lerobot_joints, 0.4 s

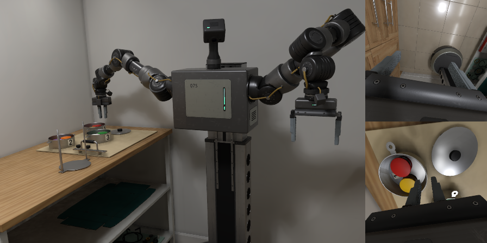R joints 40 126 -127 61 -14 56 45, -167 -837 966, 0 1 -100, -22 98 1, 24. L joints -26 132 25 105 -70 33 130, 451 475 1083, 0 0 -100, 0 -100 0, 110. Torso joints 695. Base. Camera 1528 587 1368, -87 -45 -21, -45 89 -4
{"right_j1.pos": 40.0, "right_j2.pos": 125.6, "right_j3.pos": -126.9, "right_j4.pos": 60.6, "right_j5.pos": -14.3, "right_j6.pos": 55.8, "right_j7.pos": 45.1, "right_grip.pos": 22, "left_j1.pos": -26.5, "left_j2.pos": 132.2, "left_j3.pos": 24.9, "left_j4.pos": 105.3, "left_j5.pos": -70.5, "left_j6.pos": 33.2, "left_j7.pos": 130.2, "left_grip.pos": 100, "t1.pos": 694.7, "forward.pos": 0.0, "left.pos": 0.0, "turn_left.pos": 0.0}

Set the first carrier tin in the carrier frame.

{"right_j1.pos": 41.6, "right_j2.pos": 124.8, "right_j3.pos": -128.0, "right_j4.pos": 60.4, "right_j5.pos": -14.4, "right_j6.pos": 54.6, "right_j7.pos": 45.1, "right_grip.pos": 22, "left_j1.pos": -26.5, "left_j2.pos": 132.2, "left_j3.pos": 24.9, "left_j4.pos": 105.4, "left_j5.pos": -70.5, "left_j6.pos": 33.2, "left_j7.pos": 130.3, "left_grip.pos": 100, "t1.pos": 694.7, "forward.pos": 0.0, "left.pos": 0.0, "turn_left.pos": 0.0}
